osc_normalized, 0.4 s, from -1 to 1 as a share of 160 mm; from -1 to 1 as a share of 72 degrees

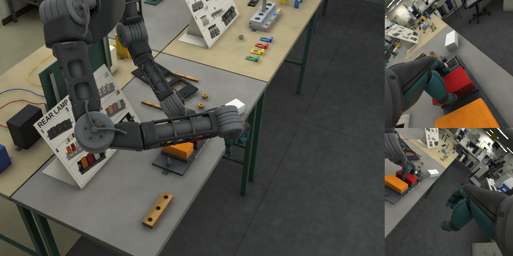R 503 -211 290, 0 0 -100, 26 97 0, 44, tips 15 17 124, 24 75 125, 6 77 125, -10 40 66. L 293 72 64, -2 -4 -100, -25 -97 5, 50, tips 15 -14 124, 24 -79 125, 6 -79 125, -10 -43 56. Base. Camera 587 -1222 1280, -15 73 -67, 98 20 0

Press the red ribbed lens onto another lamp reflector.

[0.000, 0.000, 0.000, 0.000, 0.000, 0.000, 0.08, 0.000, 0.000, 0.000, 0.000, 0.000, 0.000, 0.000, 0.000, 0.000, 0.000, 0.000, 0.000, 0.000, 0.004, -0.068, 0.000, 0.000, 0.000, 0.28, -0.009, 0.002, 0.003, 0.000, 0.000, 0.000, 0.000, 0.000, 0.000, 0.000, 0.000, 0.000, 0.000, 0.000, 0.000]
